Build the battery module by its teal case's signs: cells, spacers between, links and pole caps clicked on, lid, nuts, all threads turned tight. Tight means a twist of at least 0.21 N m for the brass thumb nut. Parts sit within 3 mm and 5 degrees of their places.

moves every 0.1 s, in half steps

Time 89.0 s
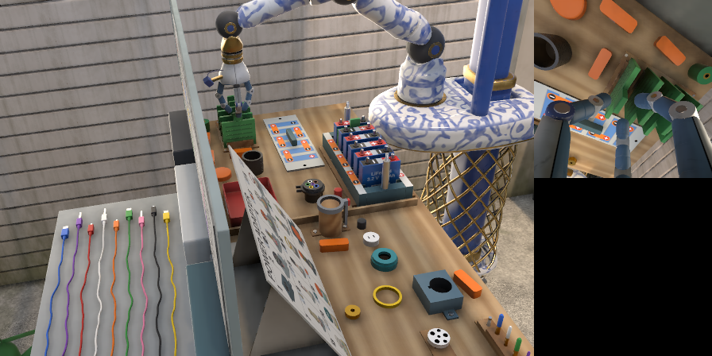C533 R466677619500600500480500598033t500475647i521512646m479512646e543597632

R500526500t500505500
R500514500t500505500i496498500m504498500
Rt500505500i496497500m504498500
R500500500t500505500m504498500
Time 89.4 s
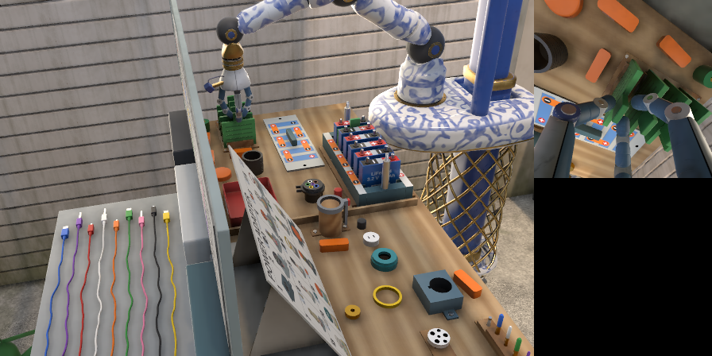C533 R466680619500600500480500598022t500481647i517510646m483510647e543598632

Rt500505500i496497500m504498500
Rt500505500i496498500m504498500
Rt500505500i496498500m504498500
Rt500501500i499500500m501499500
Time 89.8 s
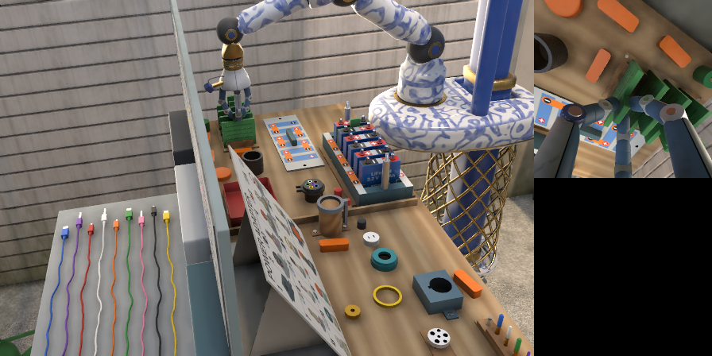C533 R466680618500600500480500598014t500486647i513508647m487508647e543598632

Rt500514492i483489489m518489489
Rt500527481i468480472m532480472
Rt500536471i461476458m539476457
Ri468477464m532477464
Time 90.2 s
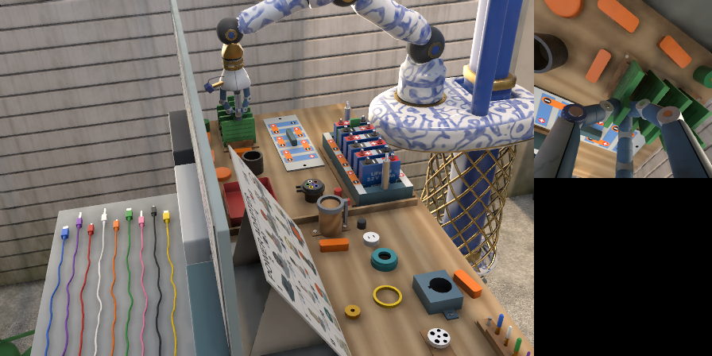C533 R466681618500600500480500598003t500489646i505507643m495507643e543598632

Rt500535472i469476465m531476465
R500496500t500534474i467477463m533477463
R500482500
R500464500
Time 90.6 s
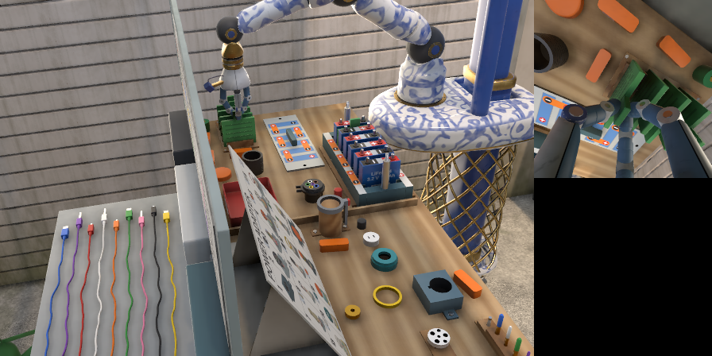C533 R466679618500600500480500598002t500489645i505507643m495507643e543598632

R500450500
R500444500
R505446498
R519450494
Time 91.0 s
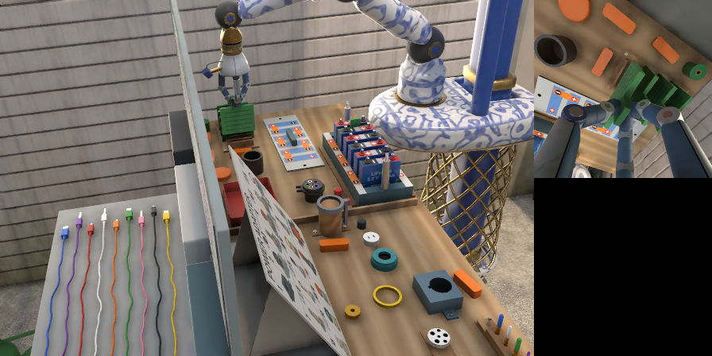C533 R466669618500600500480500598003t500489645i505507643m495507643e545595633

R544456485
R572462474
R596464467
R611464460
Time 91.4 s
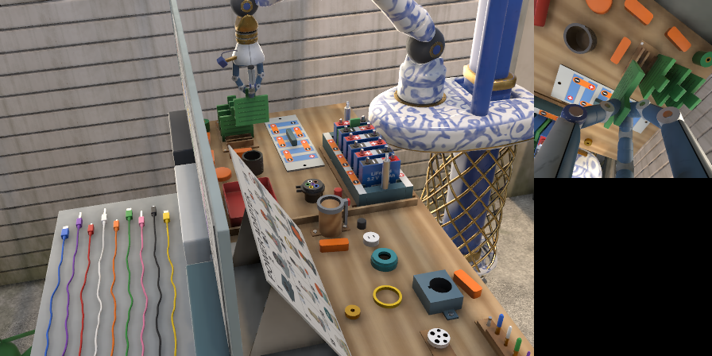C533 R480660613500600500480500598002t500489645i505507643m495507643e557584632

R619466458
R620466459
R619468458
R619470458
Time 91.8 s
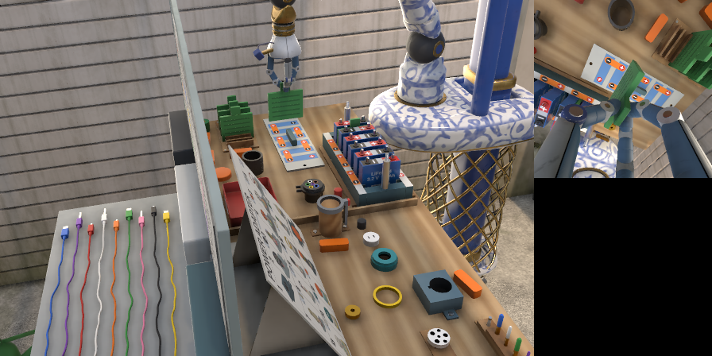C533 R505653605499600500480500598002t500489645i505507643m495507643e577572635

R620472456
R621476457
R621480457
R619486458498500499500
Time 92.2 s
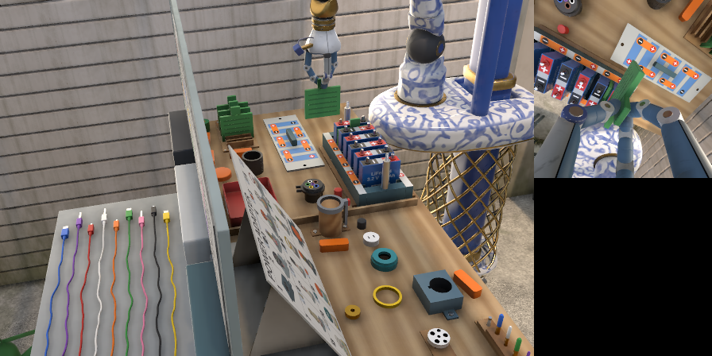C533 R530649596499600500480500598002t500489645i505507643m495507643e593566642

R613500460
R599514466
R567524476
R534530486
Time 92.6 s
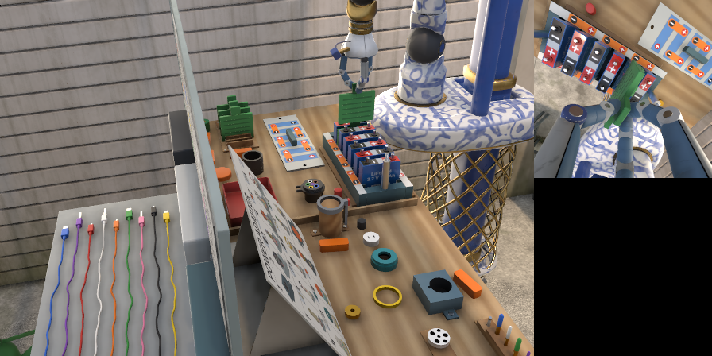C533 R550651589499600500480500598002t500489645i505507643m495507643e601564648

R512520495
hold
R500500500
R500500500
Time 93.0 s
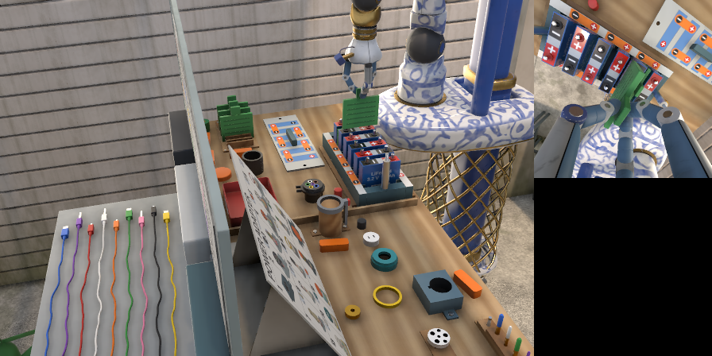C533 R551654589499600499480500598002t500489645i505507643m495507643e601564647

hold
hold
R503512499
R504528497
R503542499501500503500
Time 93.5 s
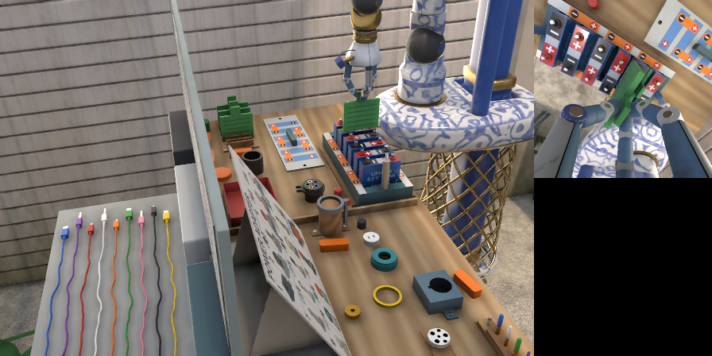C533 R552656588499600499480500598002t500489645i505507643m495507643e600564646

R502548501
R500548500
R500546500
R500540500
